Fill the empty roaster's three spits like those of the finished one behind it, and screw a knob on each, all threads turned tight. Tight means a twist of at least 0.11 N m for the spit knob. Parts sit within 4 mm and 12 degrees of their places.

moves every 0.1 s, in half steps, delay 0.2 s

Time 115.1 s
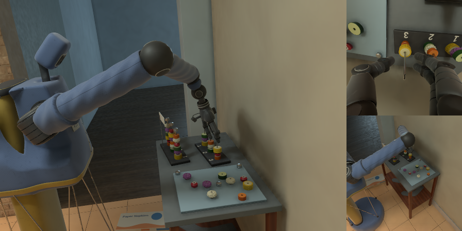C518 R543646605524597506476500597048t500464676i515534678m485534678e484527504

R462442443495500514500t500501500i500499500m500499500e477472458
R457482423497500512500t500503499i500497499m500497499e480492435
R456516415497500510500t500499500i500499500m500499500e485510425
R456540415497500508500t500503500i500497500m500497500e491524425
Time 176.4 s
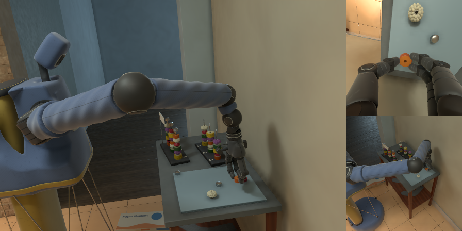C518 R556659524507600502476500597023t500477676i515523678m485522678e470543453

R481444595e520474556
R481444595e516456565
R483446595e511444573
R481446595e511458569
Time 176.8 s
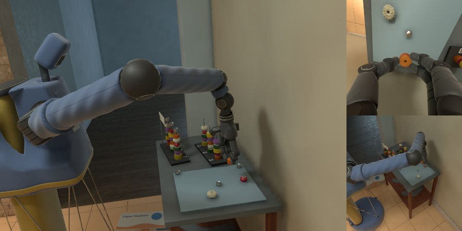C518 R553647545507600502476500597023t500477676i515523678m485522678e474536464

R481448597e514474565
R483454597e515480567
R483458599e511466579
R481464603e504458586
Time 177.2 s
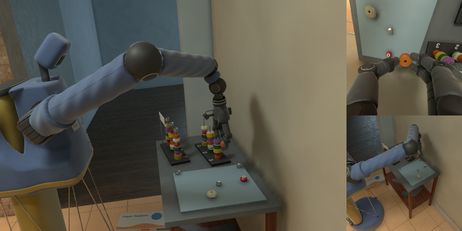C518 R549636566507600502476500597023t500477676i515523678m485522678e476525480

R479472607e508474585
R479480607e514492583
R481490607e516502581
R481494607e516506583
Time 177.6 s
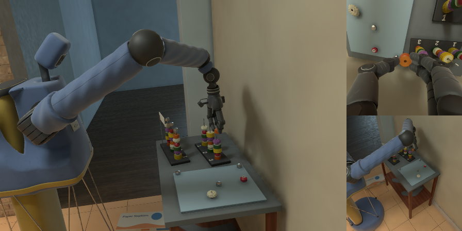C518 R545628588506600502476500597023t500477676i515523678m485522678e478517499

R481496607500500498500e514508585
R480496609e510510589
R478496609e508512589
R479498607e506514591
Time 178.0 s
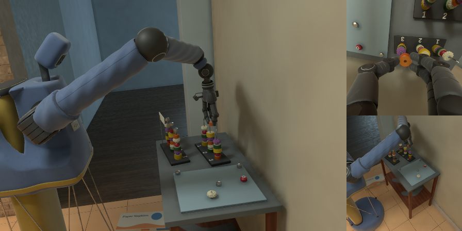C518 R541627612507600501476500597023t500477676i515523678m485522678e480516518

R481498607e502514592
R481498605e498516592
R481496597e496516586
R484500581e495516574
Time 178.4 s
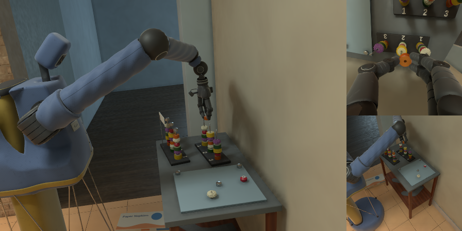C518 R537627636507600501476500597023t500477676i515523678m485522678e481518539

R490508551
R492514526
R495508508
R498502502
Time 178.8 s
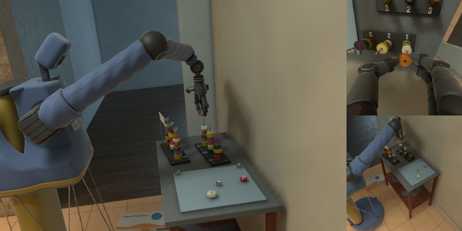C518 R534628653507600501476501597023t500477676i515523678m485522678e479520554

hold
hold
hold
hold
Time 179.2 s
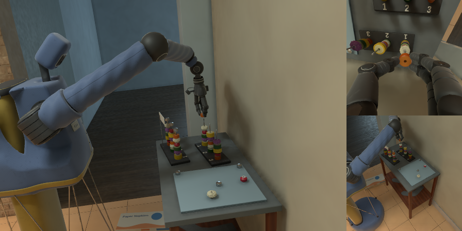C518 R534630654507600502475500597023t500477676i515523678m485522678e480521555

hold
R498498500
hold
R496498500
hold
R498498502
R498500502
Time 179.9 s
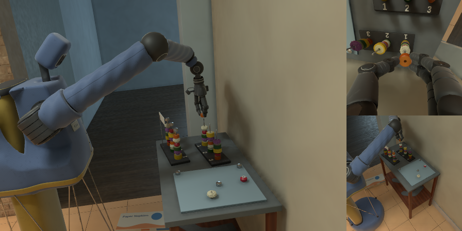C518 R534630654507600502476500597023t500477676i515523678m485522678e480521555

R498510500
R498520500
R500522500
R498522502
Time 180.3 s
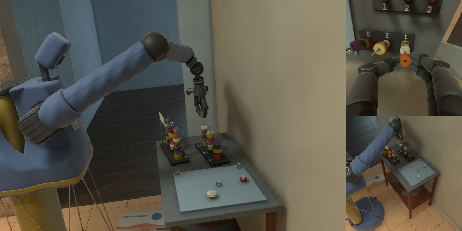C518 R534631654507600502476500597023t500477676i515523678m485522678e480522555

R498532502
R498544502
R498542500
R498528500t500506498i500495499m500495499e508518505
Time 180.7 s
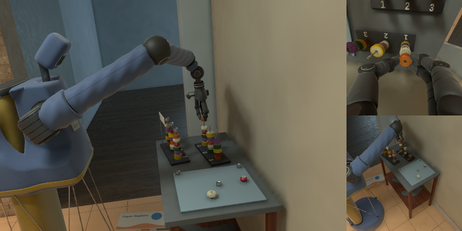C518 R534637654507600502476500597023t500477676i515523678m485522678e482526555

R498512502t500502500i500498500m500498500e504510506
R496502502t500499500i500501500m500501500e502506504
Rt500498500i500502500m500502500
Rt500497500i500503500m500503500
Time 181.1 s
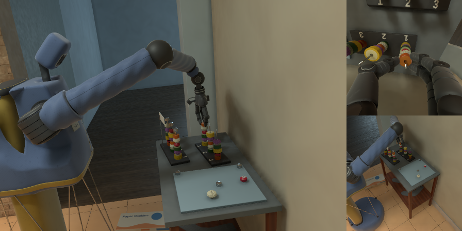C518 R534644654507600502476500597024t500477676i515523678m485523678e484529555

Rt500496500i500504500m500504500
Rt500495500i500505500m500505500
Ri500503500m500503500
Rm500502500
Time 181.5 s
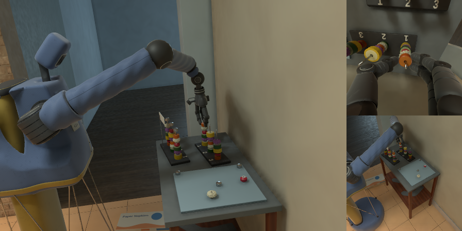C518 R534645654507600502476500597030t500473677i515526678m485526678e484529555

Rt500499500
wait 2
R494476500
R492450499
R492426493
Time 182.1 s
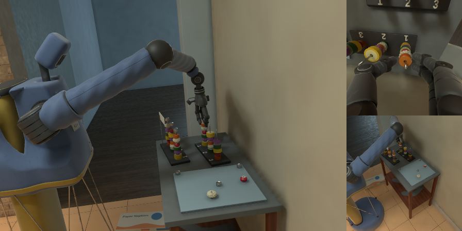C518 R534644654507600502476500597037t500469677i515529678m485529678e484529555

R499414484
R527432464e487468485
R558460446500500502500e495484484
R570486437500500504500
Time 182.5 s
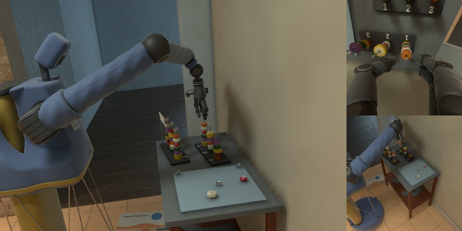C518 R533630652507600502475500597037t500469677i515529678m485529678e481521552

R571498433
R563508426
R552512421498500500500
R538522414
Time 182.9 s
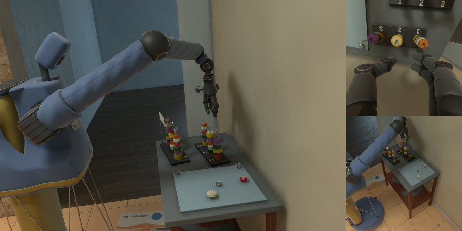C518 R548626638505600502475499597037t500469677i515529678m485529678e481520546

R528530410500500502500e514516445
R518534409
R512536411498500500500
R508538410498500500500
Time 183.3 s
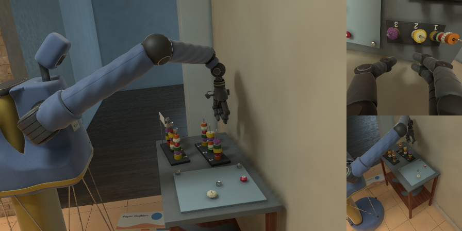C518 R558631619504600502475499597037t500469677i515529678m485529678e483522534

R508538410498500502500
R508538408e506520440
R508538408500500502500e502518440
R508536408
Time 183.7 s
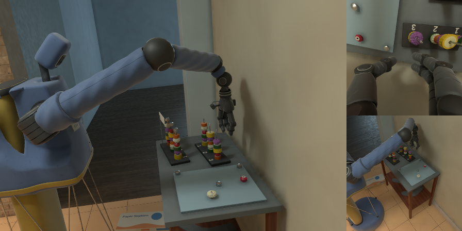C518 R561640598503600501475500597037t500469677i515529678m485529678e485526517

R508538410
R510538410498500502500
R510536410e501522454
R508536410e499522452
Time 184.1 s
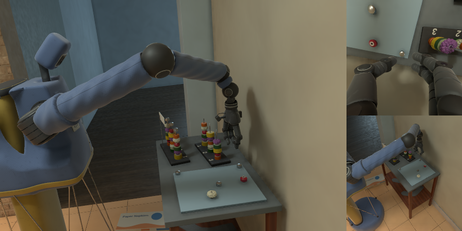C518 R563649578502600501475499597037t500469677i515529678m485529678e485530502

R508536412500502502500
R505532422e503546450
R505526434498500500500e503546454
R503518454
